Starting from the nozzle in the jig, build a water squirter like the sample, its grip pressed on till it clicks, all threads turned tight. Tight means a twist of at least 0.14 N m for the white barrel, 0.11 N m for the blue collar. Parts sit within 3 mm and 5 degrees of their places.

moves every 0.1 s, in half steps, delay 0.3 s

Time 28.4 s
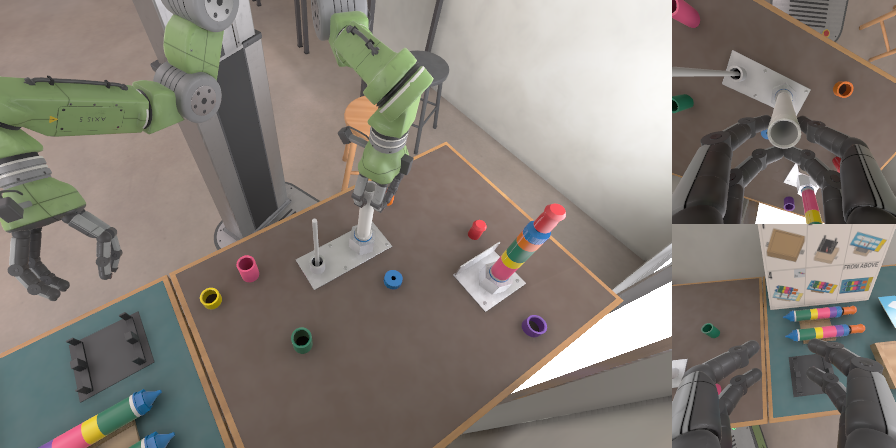C556 R407621311530574440411500455053t518465646i518535646m482535646r482465647e428608405 L521636362500600501564500577024t518520646i518480646m482493642r482507643e501584436

L482502501500612500500i500512496m500498500r500501500
L482502505500612500500i500513496m500499500
L483500509500614500500t500490497i500514496m500501500r500499500
L485502513500614500500t500489496i500515495m500503499
L487502515498614500500r500498499
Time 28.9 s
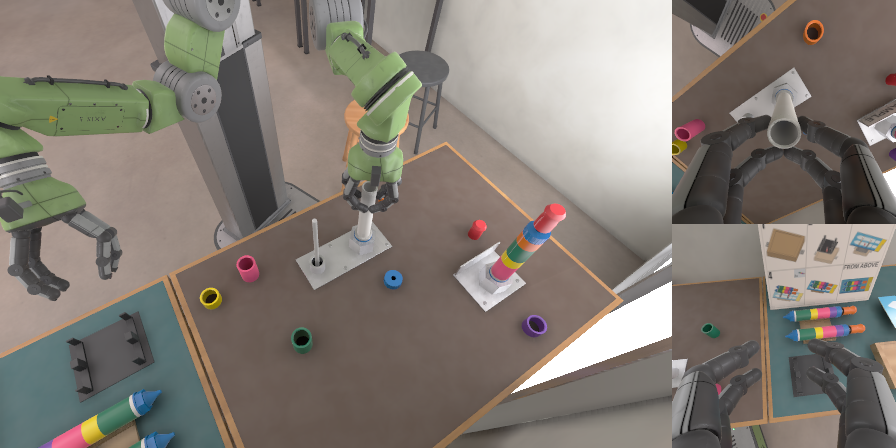C556 R407621311530574440411500455053t518465646i518535646m482535646r482465647e428608405 L517636361500600500599500484024t519520647i518479646m482492643r482508643e500588434

L489502517500614502500
L493502520500612502500m500501500
L495502520500612500500t500490497r500499500
L499502520500614500500
L503502520500614500500
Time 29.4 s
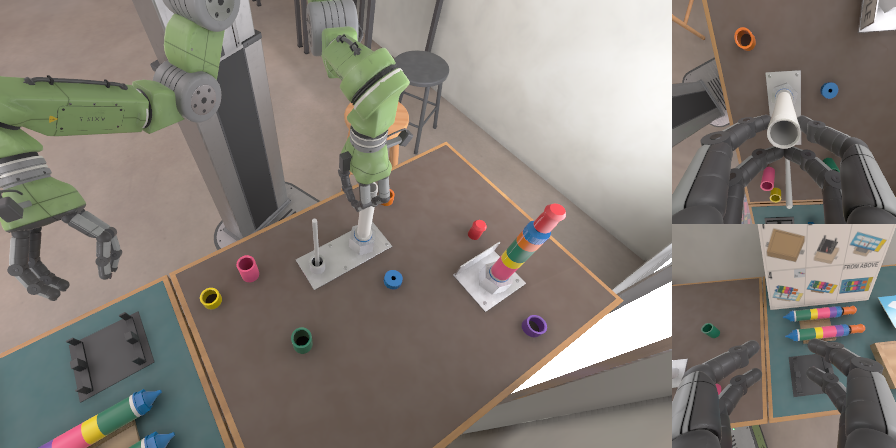C556 R407621311530574440411500455053t518465646i518535646m482535646r482465647e428608405 L514636363500600500536500407024t519520646i518479647m482493642r482507642e498592436

L507500520500606500500t500492498i500511497r500499500
L505500514500568500500t500497499i500504499m500501500r500500499
Lt500501500i500499500m500499500r500501500
Li500499500m500498500r500502500
Lt500502500i500498500m500497500r500502500
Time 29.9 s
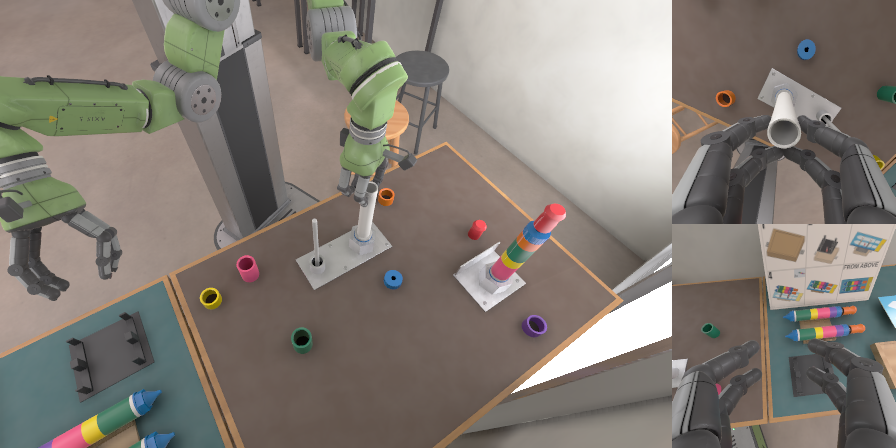C556 R407621311530574440411500455053t518465646i518535646m482535646r482465647e428608405 L514636368501600500443500418025t519520647i518479647m482493643r482507643e498597440

Lt500502500i500498500m500497500r500503500
Lt500505500i500495500m500492501r500508501
Li500497500m500488503r500512503
Lt500501500i500499500m500488503r500512503
Lm500491503r500509503
hold
